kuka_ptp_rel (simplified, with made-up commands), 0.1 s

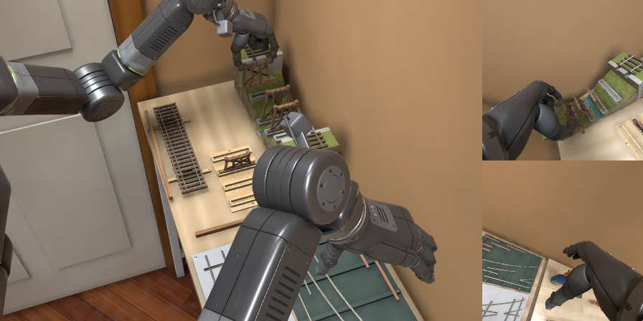R joints 97 34 -73 88 -114 88 -130, 571 -157 361, 0 0 -100, 100 0 0, 96, tips 15 -12 123, 21 106 124, 4 106 125, -13 107 122, -28 104 102. L joints 36 33 8 93 27 -94 3, 534 446 197, 4 0 -100, -98 -18 -4, 35, tips 15 -12 124, 16 -80 126, 6 -45 62, -10 -43 56, -22 -41 51. Torso joints 383. Base. Camera 365 -481 964, 9 64 -76, 99 -15 -1

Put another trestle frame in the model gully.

L: PTP_REL {A1 0.72, A2 0.18, A3 0.00, A4 -3.42, A5 0.10, A6 2.55, A7 -1.40}
L: GRIP(20.1)
